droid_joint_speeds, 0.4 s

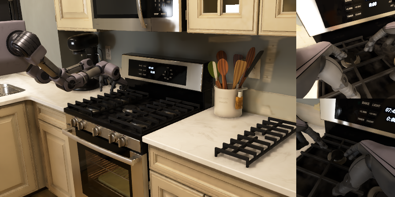R joints 39 -15 62 6 -61 13, 692 -49 94, 0 43 -90, 100 0 0, 88, tips 15 -5 125, 25 98 126, 5 98 125, -11 40 66, -27 37 59. L joints 39 -15 62 7 -61 13, 692 53 95, 0 -44 -90, -100 0 0, 96, tips 15 12 123, 25 -101 126, 5 -106 125, -11 -40 66, -27 -37 60. Torso joints 582. Base. Camera -628 -1740 651, 66 70 -28, 72 -70 -5

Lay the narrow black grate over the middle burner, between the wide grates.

[0.00, 0.00, 0.00, 0.00, 0.00, 0.00, 0.09, 0.000, 0.000, 0.000, 0.000, 0.000, 0.000, 0.000, 0.000, 0.000, 0.000, 0.000, 0.000, 0.000, 0.000, 0.000, 0.00, 0.00, 0.00, 0.00, 0.00, 0.00, 0.00, 0.000, 0.000, 0.000, 0.000, 0.000, 0.000, 0.000, 0.000, 0.000, 0.000, 0.000, 0.000, 0.000, 0.000, 0.000, 0.000, -0.002, -0.082, 0.000]
